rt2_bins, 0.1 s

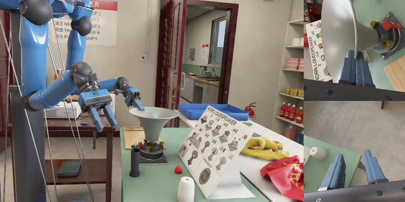R 430 -420 276, 56 -45 -69, -70 -71 -10, 37. L 466 64 225, 61 -60 -52, -35 38 -85, 5. Base. Camera 641 -1115 493, -10 98 -18, 99 11 5

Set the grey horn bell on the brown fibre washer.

0 128 128 128 128 128 128 154 128 127 126 128 127 128 255 128 128 128
